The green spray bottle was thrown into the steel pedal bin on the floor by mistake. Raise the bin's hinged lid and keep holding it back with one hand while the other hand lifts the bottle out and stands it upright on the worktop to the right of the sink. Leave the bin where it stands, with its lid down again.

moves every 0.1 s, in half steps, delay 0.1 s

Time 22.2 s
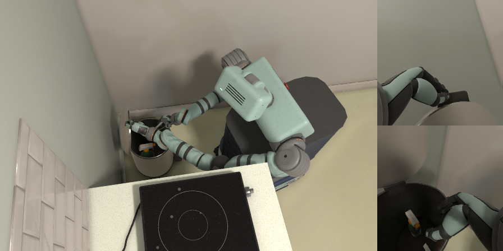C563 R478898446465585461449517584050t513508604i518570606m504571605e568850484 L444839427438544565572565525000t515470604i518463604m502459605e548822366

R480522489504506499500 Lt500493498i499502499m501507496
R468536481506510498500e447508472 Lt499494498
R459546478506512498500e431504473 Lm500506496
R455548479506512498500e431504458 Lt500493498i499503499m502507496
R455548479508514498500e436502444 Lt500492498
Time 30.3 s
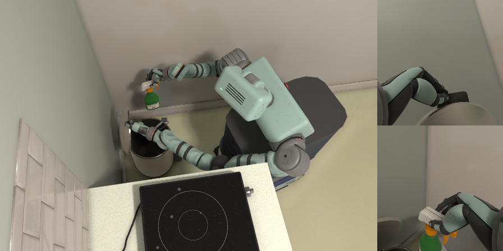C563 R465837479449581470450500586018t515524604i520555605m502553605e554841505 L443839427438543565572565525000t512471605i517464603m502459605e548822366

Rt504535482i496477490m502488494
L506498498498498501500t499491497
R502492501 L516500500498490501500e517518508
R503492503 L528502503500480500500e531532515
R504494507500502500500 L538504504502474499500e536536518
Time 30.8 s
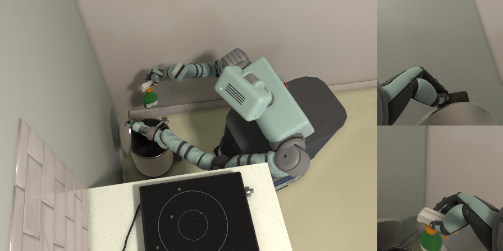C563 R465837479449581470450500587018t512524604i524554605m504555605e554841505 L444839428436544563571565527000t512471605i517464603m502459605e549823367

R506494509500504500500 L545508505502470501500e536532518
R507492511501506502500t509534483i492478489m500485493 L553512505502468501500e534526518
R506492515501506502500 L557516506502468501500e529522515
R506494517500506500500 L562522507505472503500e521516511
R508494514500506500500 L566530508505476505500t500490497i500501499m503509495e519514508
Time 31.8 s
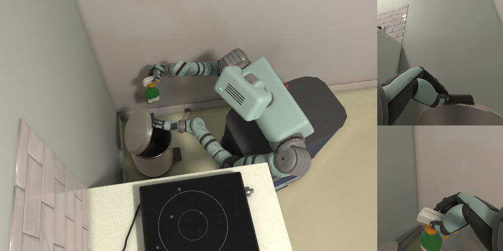C563 R468837487446581475458500591018t514524604i523554605m506554605e558841506 L476855432413534535549567556000t511472605i517465602m505456607e563836370

R503494503 L557566504496508507500e515508509
Rt508535482i494476489m498487494 L550570503493512504500e524514512
L544572503488516503500t503488497i501499501m499511494e527514518
L536572503485518500500e522510519
Ri498478491 L528572503482518496500t504487497m500509495e516504521
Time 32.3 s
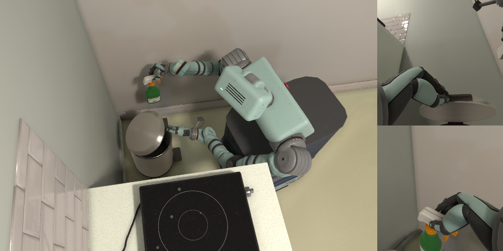C563 R468837488446581475459501591017t516524604i518555605m503553604e558841506 L490875435415532542551574545000t510474605i517467602m502457606e569839373

L521570503479518491500e511502520
Rt502535482i501479492 L515564502476518488500t507484496i500498501e513502517
Rt500534482i504482493 L509558502474516486500i499502499e512502513
L507552502475516484500e504500509
Rt498533483i503479492 L503544503477514483500e497498503
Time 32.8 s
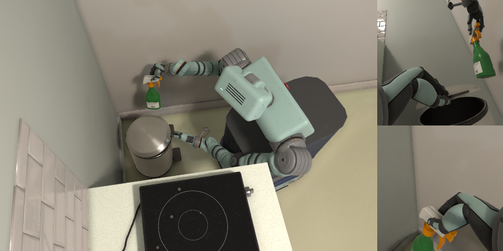C563 R468838488446581475459500591016t520525604i514556605m503552604e558841506 L495894436427549547563576519002t513477606i516467602m502459605e573840377

Rt498533484i502477491 L499536502477512483500t500490497i501500500m502503498e494496500
L497528503478510485500t499489497m501499501e493496498
L498518501482508488500m500498502e494496500
Rt501534483i498476490m501487494 L501512498490504492500t498494498i501494502m500494503
Lt499503499i501484504m500487503
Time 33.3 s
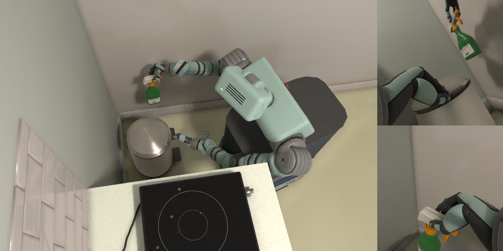C563 R468837488446580475459500591018t514524604i520555605m503554604e558841506 L496902437438566543573569499000t514473605i518466603m504461603e571840375

L500510494t499509499i501478503m500484502
Ri500478491 Lt499510500i500479502m500482502
Li499485499m499486500
Lm500490500
Rt505534483i495477490m500486494 L502492499t500501500m500492500
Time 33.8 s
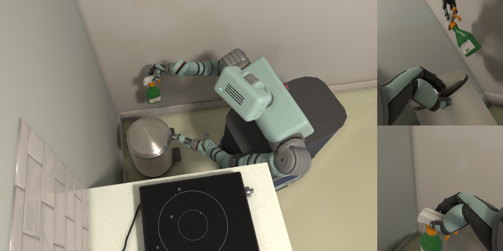C563 R468838488446581475459501591018t512524604i522554605m505555605e558841506 L496904436439567542573568498028t513481604i518442606m503440605e571840375

Lm500500501
Rt509534482i494478489 L504494499t500502500i500498500
L508494500i500498500m500502500
L514494505
Rt511535482i500481492 L521494509
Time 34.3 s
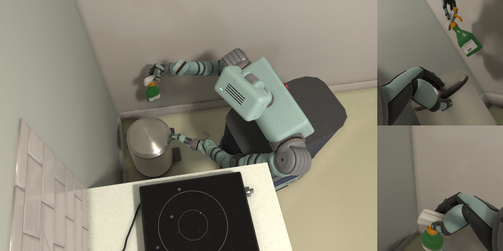C563 R468838488446581475459501591018t511524604i515554605m505554605e558841506 L497904437439567542573568498033t512483604i517438605m503438605e572840375

L528496513t500502500i500497500m500498500
L536500518t500503500i500496500m500497500
Rt503535482m500489495 L542500518
L548502518
L546504519
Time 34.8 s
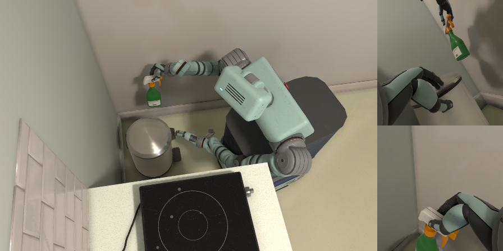C563 R468838488446581475459500591017t516524604i514555605m504553604e558841506 L505905441439567542573568498039t512486604i517434605m504435605e578843375

L537504513
Rt502535482 L525502508
L511498503
L504496501
hold
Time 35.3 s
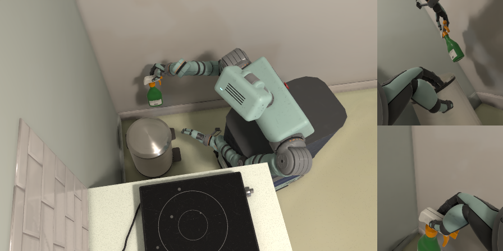C563 R468837488446581475459500591017t514524604i514555605m504553604e558841506 L512906444439567542573568498039t512486604i517434605m504435605e581844376

hold
hold
R502486499e498504486 L499490498e499492502
R502476499501500502500t503534483e499506465 L499480498e506480509
R504466499e503496456 L497466497501500502500e510466514
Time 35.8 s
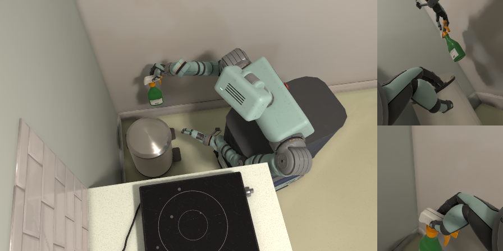C563 R467836488446580475459500591018t513524604i514555605m504553604e558842503 L512905444439567542573568498039t512486604i517434605m504435605e581843376

R504462499e506482459 L492446494498500507500e505452511
R504454499498502501500e506470459 L485428491496500509500e501442502
R504448499e503466456 L482414488496500509500e499440488
R504442499501500502500e500462452 L480400487495500512500e500442475
R502446499e503458462 L480404489495500512500e500440484
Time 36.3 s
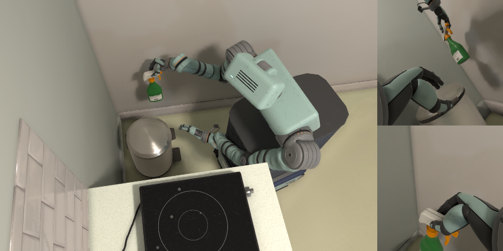C563 R468825488445580475460500591018t513524604i514555605m504554604e560834491 L508887442434564540568573496039t512486604i517434605m504435605e582828374

R502452499500500500500e504454474 L485420491496500509500e498436501
R504456499t503534483i503479492e505454480 L488426495498500507500e498436507
R504454501e505454480 L488422493498500507500e499438502
R504456499e508452481 L490426492496500509500e500436506
R502454499e506452482 L492424494496500509500e500438506
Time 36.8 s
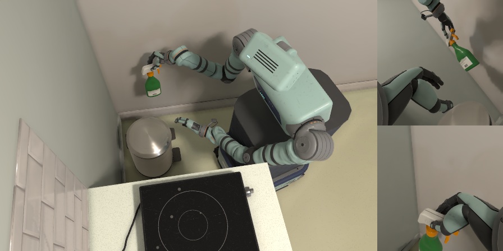C563 R468813488445580475459500591018t510525604i519555605m504555605e562821485 L503865440429560538562578493039t512486604i517434605m504435605e582811374

R502456499i498479491m500485494e506452482 L492424494498500507500e502438506
R504452499e506450482 L492424494498500507500e501436504
R504454499t510533484m500484493e506450484 L492426494498500507500e500438506
R504454499e504452484 L492422494496500507500e501440504
R504454499t512533484e506450484 L493424496496500507500e502438506
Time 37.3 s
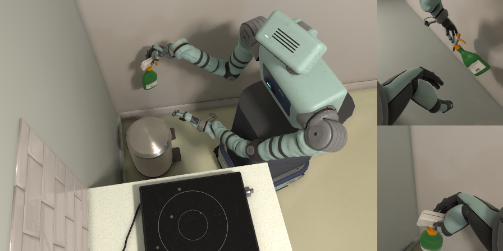C563 R467803488445580475459500591017t506526603i522553605m505557606e563810481 L500847439425556536557582491039t512486604i517434605m504435605e583798374

R504454499e504450484 L495424495498500507500e500438506
R504456499t513533484e505450486 L497428495498500507500e500440508
R504454499e502450485 L497430495498500507500e502442508
R504452499t513534483i494479491e502450483 L497426497498500507500e501442504
R504454499e502450483 L497426497498500507500e501442504
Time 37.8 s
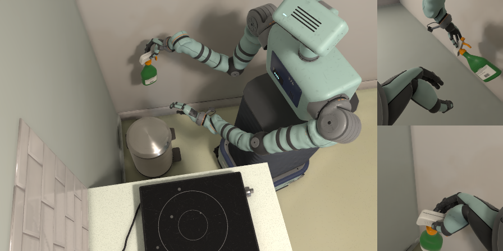C563 R468792488445580475459500591017t509525604i522553605m506556605e565796476 L497827438422552534552585488039t512486604i517434605m504435605e583781375

R502454499e500450485 L497430497498500507500e502444506
R504456499500500500500i499479490e500452485 L497434497497500505500e502446506
R504458499i500479491m499488495e502452485 L499438496497500505500e502446508
R502456499e500450484 L499436496497500505500e502446508
R504454499e499450482 L499432496499500504500e503446505
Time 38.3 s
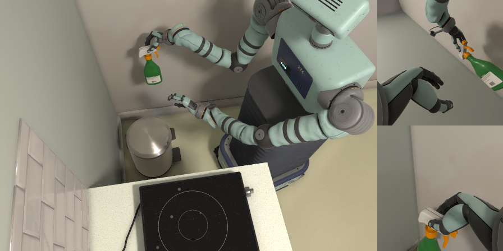C563 R467780488445580475459500591017t517524604i515555605m504553604e567780471 L496807437419548533546587486039t512486604i517434605m504435605e584763375

R504454499500500500500e499450480 L499432496499500504500e503446503
R504456499t502534482e498450478 L501436496497500505500e502446508
R504460499e501450479 L501444498497500505500e502446516
R504466499500500500500t500534482e503452481 L501452498499500504500e505446526
R504474499e501460481 L502464499e504458522
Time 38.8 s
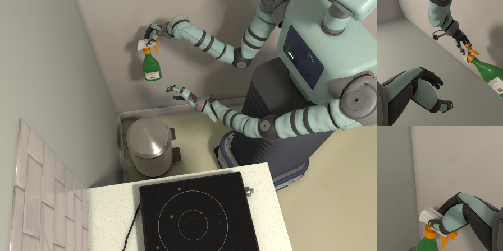C563 R468770488445580476459500591017t517524604i513555605m503552604e568767465 L495791436417546532543589484039t512486604i517434605m504435605e585748378

R503482497500500500500e498476478 L502476499e501478512
Re495490481 Le501494502
Rt500534483
hold
hold
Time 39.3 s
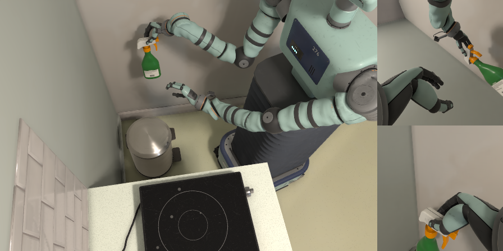C563 R467768488446580476459500591017t515524604i513556605m503553604e568763462 L494787436417545532542589484039t512486604i517434605m504435605e586745379

R504490501
hold
Re499508546
R504490499e503514590
Re500508603
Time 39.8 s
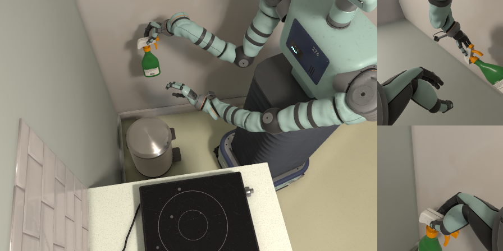C563 R467768488445580476460500591017t513524604i513556605m503554605e569765472 L494787436417545532542589484039t512486604i517434605m504435605e586746379

Rt502534483i503478491e495498607
Re491488610
R504492499e485476609
Re480466606
Re475456604
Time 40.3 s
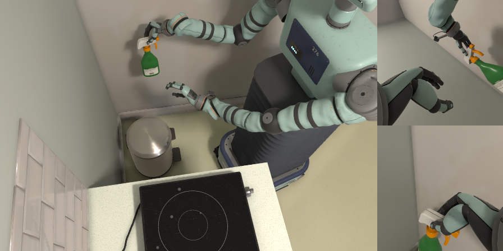C563 R467768488445580476460500592018t511524604i513555605m503554605e566761501 L494787436417545532542589484039t512486604i517434605m504435605e586745379

Re472444598
Re466434592
R504490499e466432577
R506486498499498498500e477456545
R505476497499496498500e490480517
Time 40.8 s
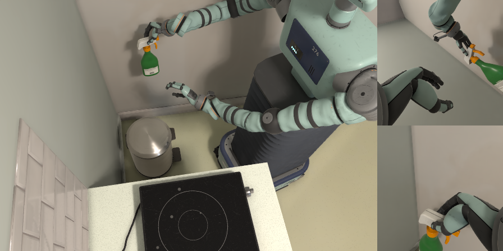C563 R468768487445580476460500591018t509525604i513555605m503555605e560748520 L494787436417545532542589484039t512486604i517434605m504435605e586745379

R504500501498500499500
hold
R503494497
hold
hold
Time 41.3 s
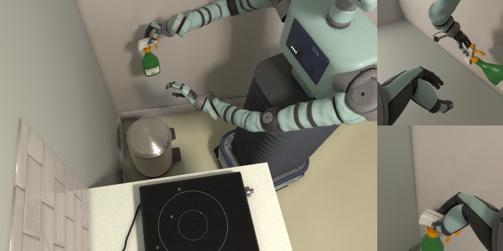C563 R468769487446580475460501591018t509525604i513555605m503555605e560748520 L494787436417545532542589484039t512486604i517434605m504435605e586745379

R503486495
R499478490501498502500 L504496499
R495466483501496502500
R490454476499494502500
R485442467499494502500t508534484m501486494e465490484
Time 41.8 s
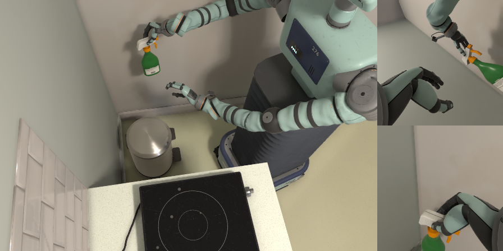C563 R466764484446580474458500591018t508525604i513555605m503555605e557748517 L494787436417545532542589484039t512486604i517434605m504435605e586745380

R482430461499492502500
R480420456499490504500
R479414450499490504500
R477414450499490504500e445478465
R477416450499488504500e446472467
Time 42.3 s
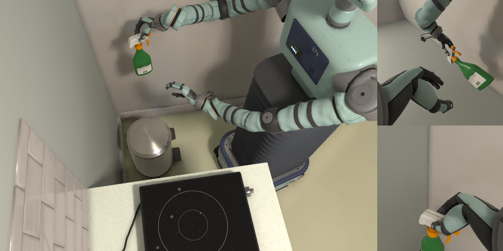C563 R460747474446578469451500587018t510524604i513555605m503555605e547746510 L494787436417545532542589484039t512486604i517434605m504435605e586745380

R481416449497488505500e449472462
R484418448497488503500e453472461
R493424442499484502500
R504428437499482504500
R517436429497480505500
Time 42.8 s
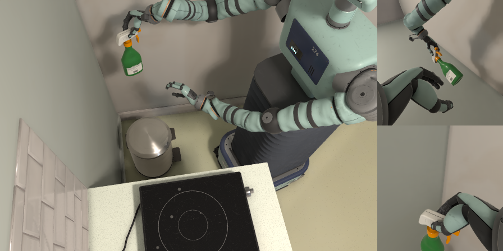C563 R455725457449576461439500579018t510524604i513555605m503555605e531737497 L494787436417545532542589484039t512486604i517434605m504435605e586746379

R528444425497476503500e476484463
R538450418498472501500e480486464
R546452414498470501500e483488459
R548454413498468501500t508534483i503478491m500486494
R550456413498468501500
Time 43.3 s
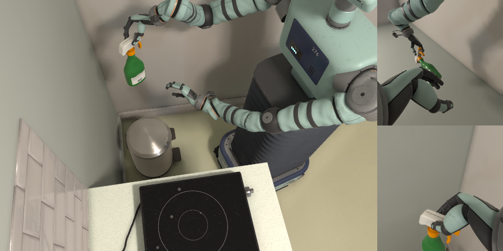C563 R462713437457575449423500564018t510524604i513555605m503555605e527734487 L494787436417545532542589484039t512486604i517434605m504435605e586745380

R550458413497470503500
R547456411497470503500i504477491m502488495
R549456411498468501500e484474453
R550456413498468501500
R545458418498470501500t504535482i502479491
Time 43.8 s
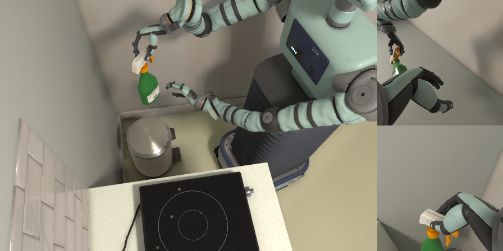C563 R477701409475573437407500536018t512524604i516555605m503554605e522728470 L494787436417545532542589484039t512486604i517434605m504435605e586745380

R540462425496474501500
R536466439496478501500i500480492m500488494
R529472453498482501500i498482493m500486493
R521480468498488501500t509534483i497483493
R514486482498494501500
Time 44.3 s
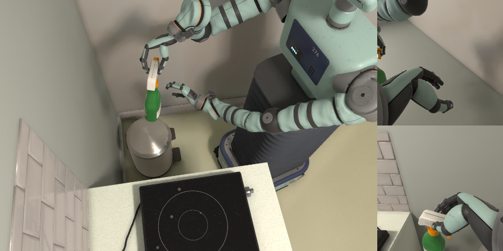C563 R486694391489572432401500515018t508525604i520555605m503556605e521723460 L494787436417545532542589484039t512486604i517434605m504435605e586745380

R508490492
Rt509534483i499480492m501486494
hold
hold
Ri498481493
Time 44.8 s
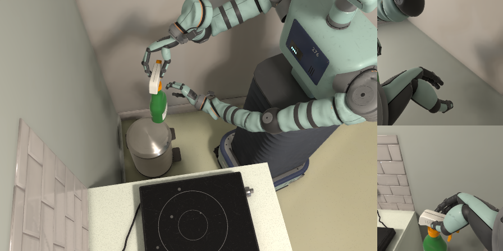C563 R486693390490572431401500514018t510525604i520555605m503555605e521722459 L494787436417545532542589484039t512486604i517434605m504435605e586745380

R506494500
hold
R506494500
hold
Rt509534482
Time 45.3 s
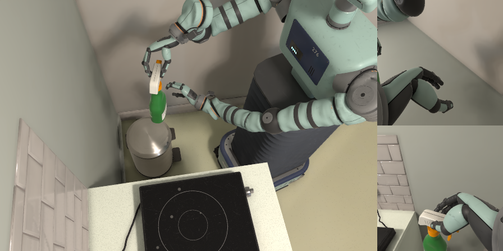C563 R487693390490572431401500514018t511525604i521555605m503555605e521722460 L494787436417545532542589484039t512486604i517434605m504435605e586745380

hold
R506494498500498500500
R511494495
R516492492500498500500
R527492485498494501500t508534483i496480492
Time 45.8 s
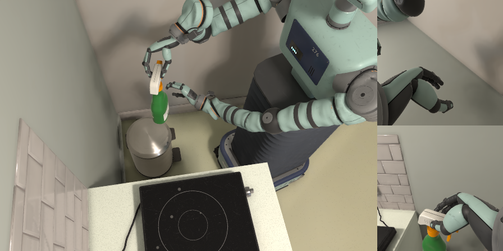C563 R487693389491572431401500513018t513525604i521555606m503555605e521722459 L494787436417545532542589484039t512486604i517434605m504435605e586745380

R538492478498490501500
R548490469498488501500
R558488462498486501500i498479491
R571490455498484499500
R579488446498482499500
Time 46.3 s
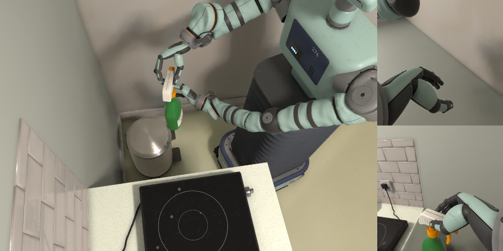C563 R498692382497571430400500504018t514525604i519556606m503554604e523722454 L494787436417545532542589484039t512486604i517434605m504435605e586745380

R582486443498480499500
R586488442498478499500e506484469
R586488442498478499500e500476475
R587488444496478499500e496468478
R585488445496478499500e496464478
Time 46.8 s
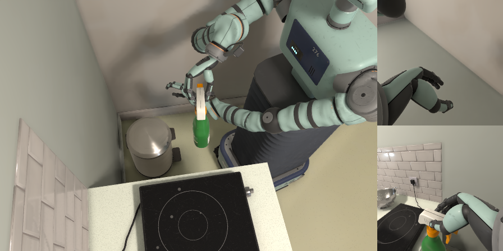C563 R523691365513570430402501483018t514525604i520556605m503554604e525717443 L494787436417545532542589484039t512486604i517434605m504435605e586745380

R584488443498478499500e496456476
R586488442498478499500e496452476
R586488442496478499500e494442479
R584486443496478499500e496434478
R582486443498478499500t505534483e500430477
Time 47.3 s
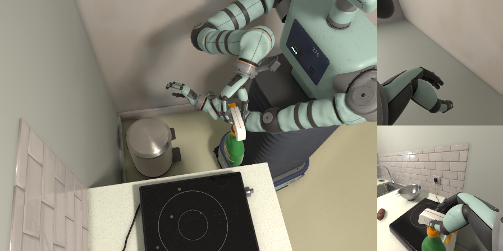C563 R547689348527568432407500463018t515525604i520556605m503554604e524701436 L494787436417545532542589484039t512486604i517434605m504435605e586745380

R578488442497478497500e507428473
R572490442495480497500e517446469
R563492440496482499500e524460465
R554494436496482499500e531470461
R542496433496482499500e535488460
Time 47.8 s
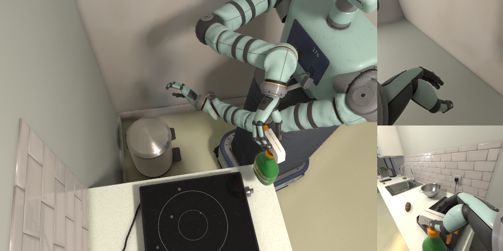C563 R567688331540567437416500446018t514525604i520556605m503554604e530687426 L494787436417545532542589484039t512486604i517434605m504435605e586745380

R532500432496484499500e536502462
R520508435497488497500
R512512437497490497500e533500469 L502496499
R508516444496490499500e527486476
R504520453496492501500e524484481
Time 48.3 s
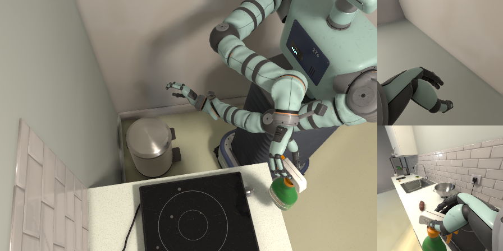C563 R574692313549566443424501435018t514525604i520556605m503554604e540685416 L494787436417545532542589484039t512486604i517434605m504435605e585746379

R504518466498496499500e519488487
R502516475498498499500e515488488
R500516484e510492491
R500512492e505494497
R499508498e501492502
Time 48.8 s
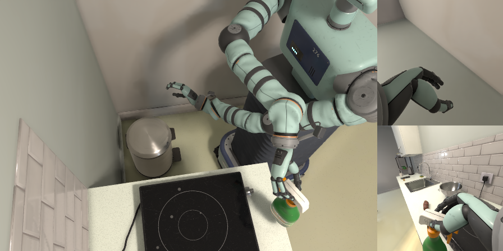C563 R575698304551565444426500433018t514525604i520556605m503554604e544683413 L495787436417545532542589484039t512486604i517434605m504435605e586746379

R501502502e500492500
R501498504e499496502
hold
Rt505534483i497478491
hold
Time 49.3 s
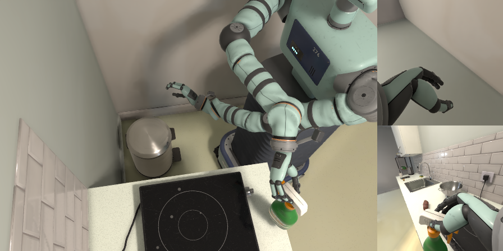C563 R575700303551565444426500433018t514525604i519556605m503554604e544681413 L495787436417545532542589484039t512486604i517434605m504435605e586745380

hold
hold
R499494504
R500494506
hold
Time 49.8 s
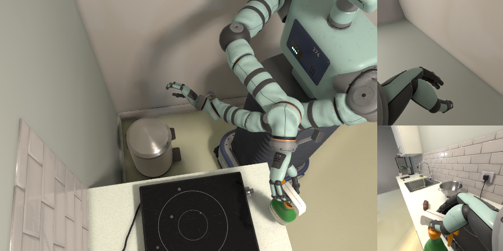C563 R575700303551565444426500433017t514525604i515556605m502554604e544681413 L495787436417545532542589484039t512486604i517434605m504435605e586745380

Rt504534483m502488496
R501494504
hold
R501496504
R499500504e497496503
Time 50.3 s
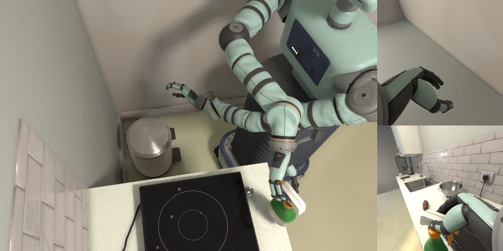C563 R575700304551565444426500433018t512525604i515556605m503554605e544682414 L495787436417545532542589484039t512486604i517434605m504435605e586745380

R495506505499500502500e495490503
R489512507497500505500e491492506
R488516509498500507500
R488520509498500507500
R487522507498500507500t504533483m501487494
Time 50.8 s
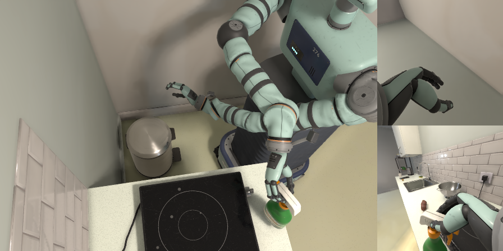C563 R573704304549566443426496433018t512525604i515556605m503554605e542680415 L494787436417545532542589484039t512486604i517434605m504435605e586745380

R489520507497500505500
R494516508497500505500
R498512507
R501508504
R503506503
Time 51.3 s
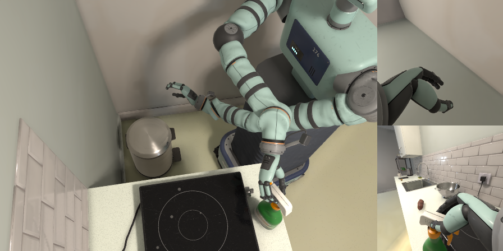C563 R570711305546567441426492433018t512525604i515556605m503554605e540685416 L494787436417545532542589484039t512486604i517434605m504435605e586745380

R505504505
R509504504
R509506504
R507506502
Rt502533483i502477490m501488495
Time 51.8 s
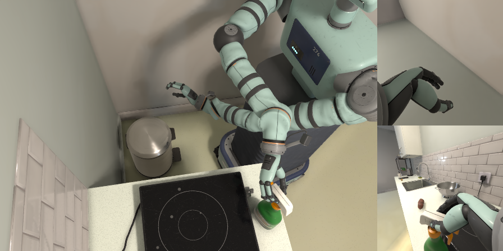C563 R571712306546567441426491433017t513525604i515556605m503554604e540686416 L495787436417545532542589484039t512486604i517434605m504435605e586745380

hold
hold
R504508499t500520493i501487496m500493498
Rt500502500i499499500m500499500
Rt500499500i499501500m499501500
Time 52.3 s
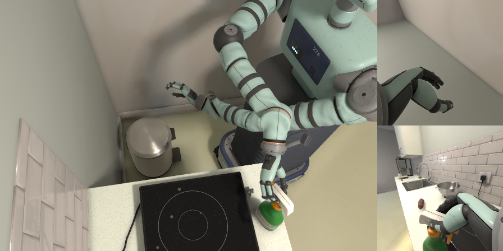C563 R571712306546567441426491433018t514524604i517556605m504554604e540686416 L495787436417545532542589484039t512486604i517434605m504435605e586745380

Rt499499500i498501500m500501500
Rt499499500i499502500m500502500
Rt499498500i499502500m500502500
Rt499491500i500508500m500509500
Rt499487500i501513500m500513501
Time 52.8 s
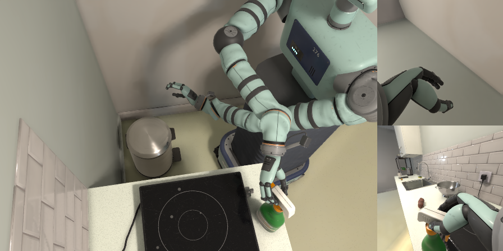C563 R571714306546567441426492433024t514522605i515559605m504557605e540687416 L494787436417545532542589484039t512486604i517434605m504435605e586745380

Rt499490500i501510500
Ri502504500m500505500
hold
hold
R501494504t500496500i501503500m500504500
